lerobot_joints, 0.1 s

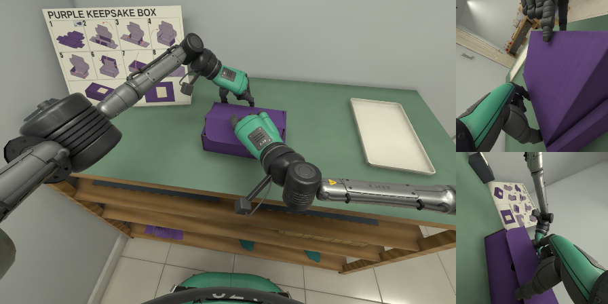R joints 63 50 -91 133 -21 -61 60, 461 -24 105, 72 0 -69, 53 64 56, 64, tips 16 -8 124, 15 98 125, 6 43 75, -10 40 66, -22 39 60. L joints 74 10 -59 41 99 -69 -92, 629 -5 58, 25 -18 -95, 25 96 -12, 46, tips 15 -5 124, 14 -88 125, 6 -43 75, -10 -40 66, -22 -39 60. Torso joints 274. Base. Head 3 47. Camera 119 4 471, 61 3 -79, 5 -100 0
{"right_j1.pos": 62.8, "right_j2.pos": 49.7, "right_j3.pos": -90.9, "right_j4.pos": 132.6, "right_j5.pos": -20.9, "right_j6.pos": -60.9, "right_j7.pos": 59.9, "right_grip.pos": 66, "right_thumb_x.pos": 16.3, "right_thumb_y.pos": -7.9, "right_thumb_z.pos": 124.0, "right_index_x.pos": 14.9, "right_index_y.pos": 98.1, "right_index_z.pos": 125.4, "right_middle_x.pos": 6.1, "right_middle_y.pos": 43.0, "right_middle_z.pos": 74.7, "right_ring_x.pos": -9.8, "right_ring_y.pos": 40.2, "right_ring_z.pos": 66.3, "right_little_x.pos": -21.5, "right_little_y.pos": 39.1, "right_little_z.pos": 60.0, "left_j1.pos": 73.7, "left_j2.pos": 10.1, "left_j3.pos": -59.3, "left_j4.pos": 41.4, "left_j5.pos": 99.0, "left_j6.pos": -69.3, "left_j7.pos": -91.8, "left_grip.pos": 48, "left_thumb_x.pos": 14.9, "left_thumb_y.pos": -4.5, "left_thumb_z.pos": 124.3, "left_index_x.pos": 14.4, "left_index_y.pos": -88.1, "left_index_z.pos": 125.3, "left_middle_x.pos": 5.9, "left_middle_y.pos": -43.1, "left_middle_z.pos": 74.8, "left_ring_x.pos": -9.8, "left_ring_y.pos": -40.2, "left_ring_z.pos": 66.0, "left_little_x.pos": -21.5, "left_little_y.pos": -39.3, "left_little_z.pos": 59.6, "t1.pos": 274.0, "forward.pos": 0.0, "left.pos": 0.0, "turn_left.pos": 0.0, "pan.pos": 2.9, "tilt.pos": 47.1}

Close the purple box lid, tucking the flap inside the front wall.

{"right_j1.pos": 65.5, "right_j2.pos": 50.0, "right_j3.pos": -89.8, "right_j4.pos": 132.6, "right_j5.pos": -16.3, "right_j6.pos": -59.4, "right_j7.pos": 56.9, "right_grip.pos": 51, "right_thumb_x.pos": 13.8, "right_thumb_y.pos": -3.3, "right_thumb_z.pos": 125.0, "right_index_x.pos": 15.1, "right_index_y.pos": 99.0, "right_index_z.pos": 125.4, "right_middle_x.pos": 6.1, "right_middle_y.pos": 43.2, "right_middle_z.pos": 75.5, "right_ring_x.pos": -9.9, "right_ring_y.pos": 40.2, "right_ring_z.pos": 66.7, "right_little_x.pos": -21.3, "right_little_y.pos": 39.2, "right_little_z.pos": 59.4, "left_j1.pos": 73.7, "left_j2.pos": 10.1, "left_j3.pos": -59.3, "left_j4.pos": 41.4, "left_j5.pos": 99.0, "left_j6.pos": -69.3, "left_j7.pos": -91.9, "left_grip.pos": 48, "left_thumb_x.pos": 15.0, "left_thumb_y.pos": -5.2, "left_thumb_z.pos": 124.2, "left_index_x.pos": 14.6, "left_index_y.pos": -88.4, "left_index_z.pos": 125.2, "left_middle_x.pos": 5.8, "left_middle_y.pos": -43.0, "left_middle_z.pos": 75.6, "left_ring_x.pos": -9.9, "left_ring_y.pos": -40.0, "left_ring_z.pos": 65.2, "left_little_x.pos": -21.4, "left_little_y.pos": -38.6, "left_little_z.pos": 59.1, "t1.pos": 274.0, "forward.pos": 0.0, "left.pos": 0.0, "turn_left.pos": 0.0, "pan.pos": 3.0, "tilt.pos": 47.1}
